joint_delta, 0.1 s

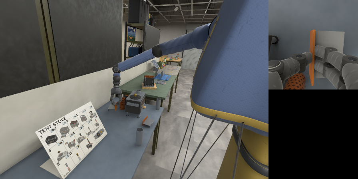R joints 74 38 -103 66 -62 5 98, 857 -364 114, -4 13 -99, 94 35 1, 0, tips 0 -11 175, 15 9 178, -15 9 178. Torso joints 898. Base. Camera 182 664 721, 39 -85 -34, -90 -43 5

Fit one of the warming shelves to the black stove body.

R551524475537473526414501t500524487i500481491m500481491 B500500500
